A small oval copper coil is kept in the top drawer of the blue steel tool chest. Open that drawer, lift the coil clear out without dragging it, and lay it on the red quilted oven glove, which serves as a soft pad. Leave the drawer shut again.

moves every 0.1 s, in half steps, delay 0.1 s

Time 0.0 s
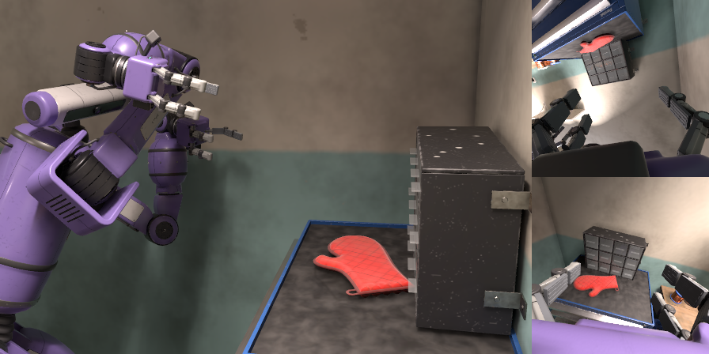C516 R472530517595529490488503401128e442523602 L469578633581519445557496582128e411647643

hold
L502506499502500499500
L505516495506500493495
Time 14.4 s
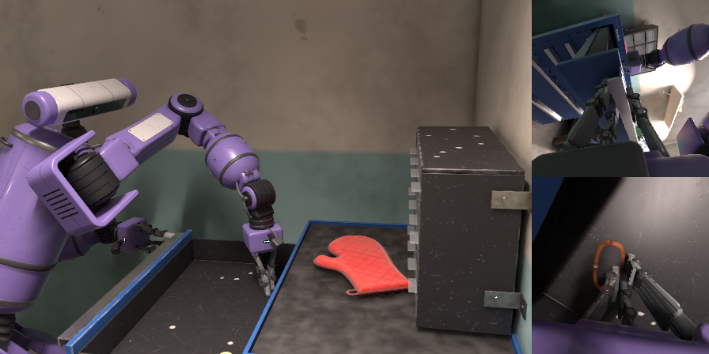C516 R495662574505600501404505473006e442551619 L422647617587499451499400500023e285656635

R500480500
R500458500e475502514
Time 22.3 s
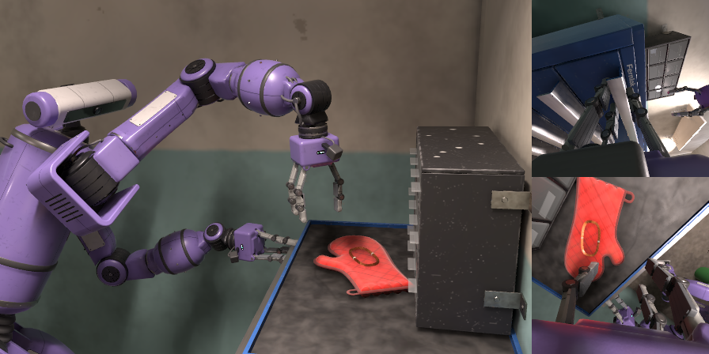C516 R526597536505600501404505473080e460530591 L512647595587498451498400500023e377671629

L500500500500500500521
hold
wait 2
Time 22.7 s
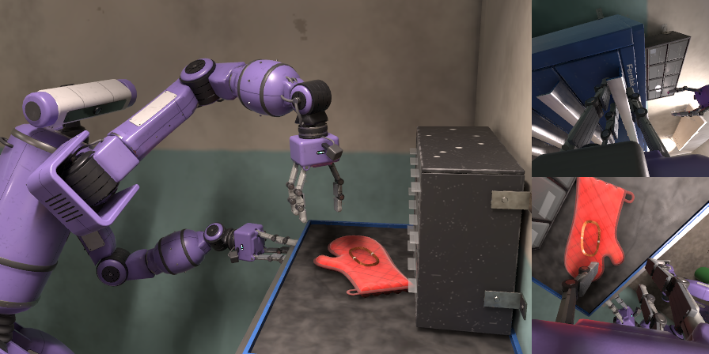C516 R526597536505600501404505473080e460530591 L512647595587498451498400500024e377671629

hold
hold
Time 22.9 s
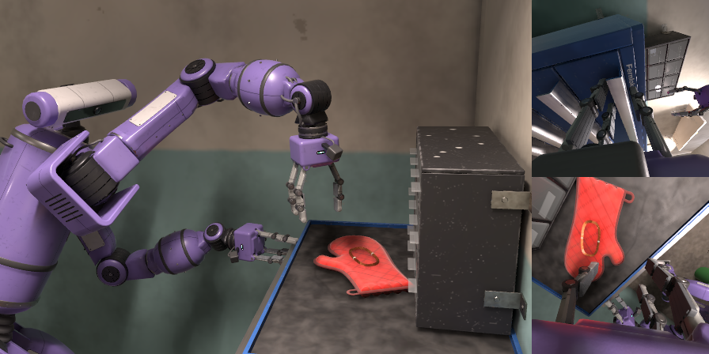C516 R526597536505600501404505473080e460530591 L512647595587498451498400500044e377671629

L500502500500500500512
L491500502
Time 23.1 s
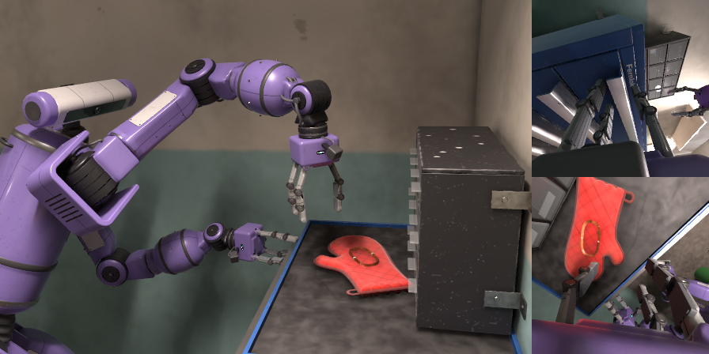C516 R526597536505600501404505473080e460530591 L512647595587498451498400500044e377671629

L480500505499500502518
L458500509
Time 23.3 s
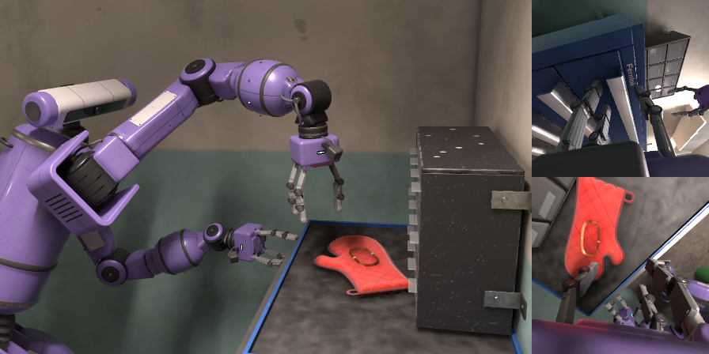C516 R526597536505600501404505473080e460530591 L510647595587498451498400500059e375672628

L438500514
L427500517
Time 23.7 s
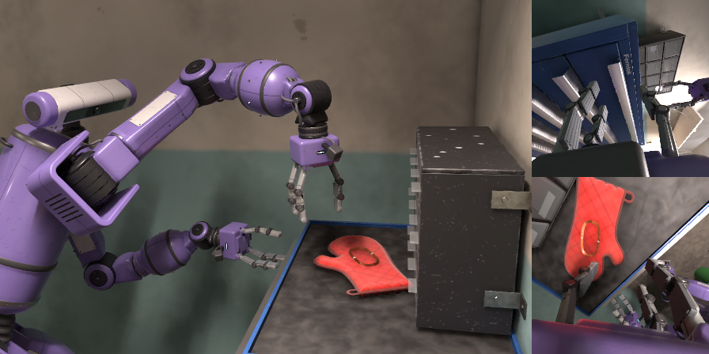C516 R526597536505600501404505473080e460530590 L496647599588499452499400500070e361676629

L464500509
L481500503
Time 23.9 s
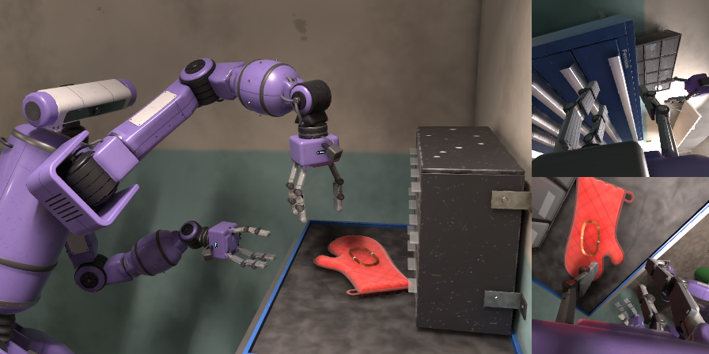C516 R526597536505600501404505473080e460530590 L491647600588499452498400500070e356676630

L494500500
hold
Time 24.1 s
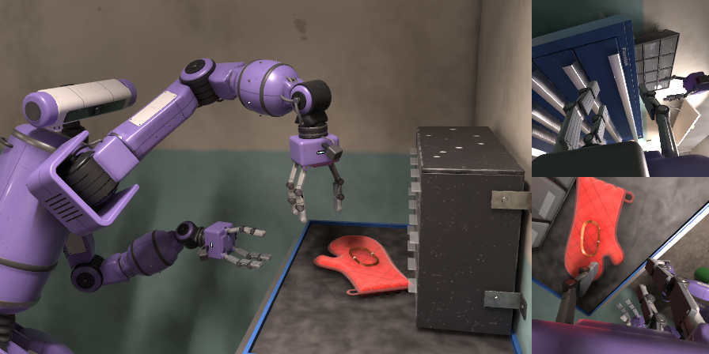C516 R526597536505600501404505473080e460530591 L489647600588499452498400500070e356676630

hold
hold
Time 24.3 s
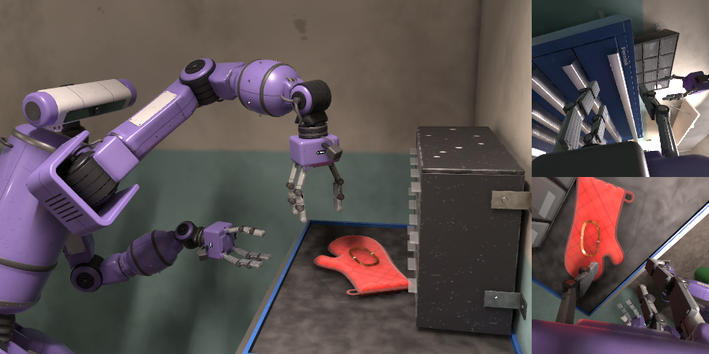C516 R526597536505600501404505473080e460530591 L489647600587499452498400500070e356676630

hold
hold
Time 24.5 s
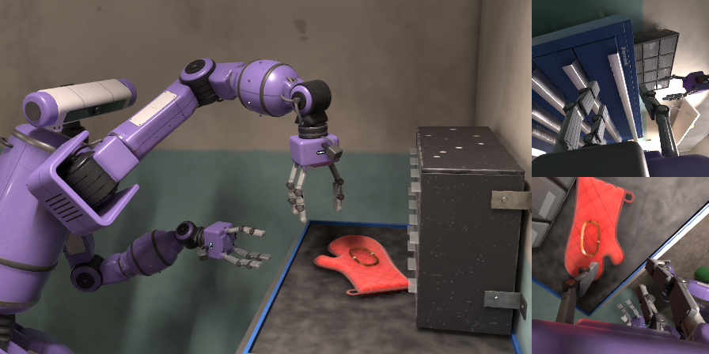C516 R526597536505600501404505473080e460530591 L489647600587499452498400500070e356676630

hold
hold
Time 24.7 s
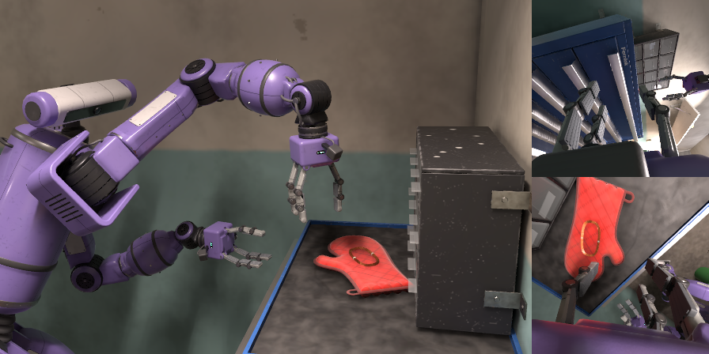C516 R526597536505600501404505473080e460530591 L489647600587499452498400500070e356676630

hold
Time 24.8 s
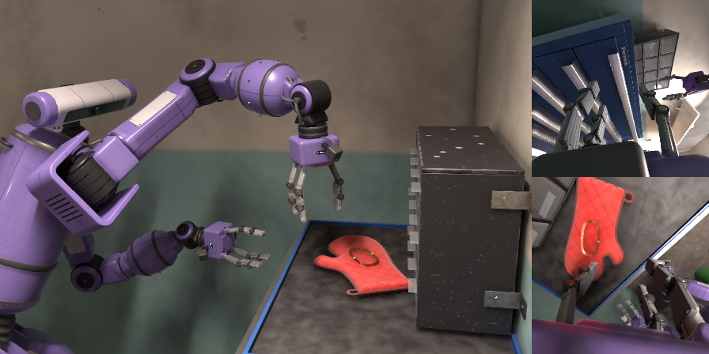C516 R526597536505600501404505473080e460530591 L489647600587499452498400500070e356676630

hold
hold
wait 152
done
